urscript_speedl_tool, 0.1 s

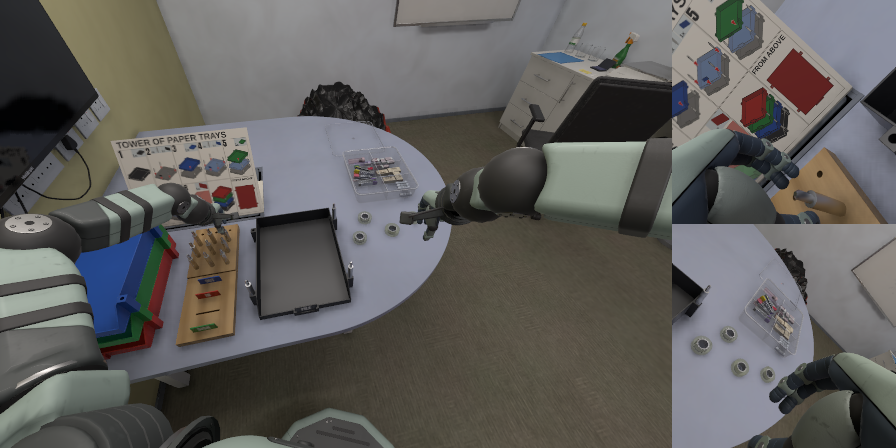R 182 398 343, 0 100 0, 9 0 100, 30, tips 13 18 105, 20 60 105, 5 61 105, -9 34 55. L -356 609 529, 1 100 1, 30 1 -95, 30, tips 13 -18 104, 20 -60 105, 5 -61 105, -8 -34 55. Base. Camera 707, 0 75 66, 100 0 0

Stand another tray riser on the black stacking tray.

speedl(in_tool([0.000, 0.000, 0.000, 0.00, 0.00, 0.00]), a=5) # right
rq_move(160) # right
set_thumb([0.000, 0.000, 0.000]) # right
set_index([0.000, 0.000, 0.000]) # right
set_middle([0.000, 0.000, 0.000]) # right
set_ring([0.000, 0.000, 0.000]) # right
speedl(in_tool([0.000, -0.001, 0.065, 0.00, 0.00, 0.00]), a=5) # left
rq_move(183) # left
set_thumb([0.001, -0.014, 0.000]) # left
set_index([0.000, 0.018, 0.000]) # left
set_middle([0.000, 0.015, 0.000]) # left
set_ring([0.000, 0.000, 0.000]) # left
set_base([0.000, 0.000, 0.00])
